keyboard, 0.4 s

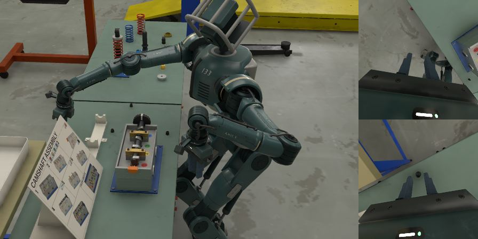R -501 1184 1725, -20 98 6, 27 0 96, 30. L 73 987 1196, 0 100 0, -57 0 82, 33. Base. Camera 1229, 1 55 84, 100 -2 0

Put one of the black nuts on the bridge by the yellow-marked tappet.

R> d1 f22 s2
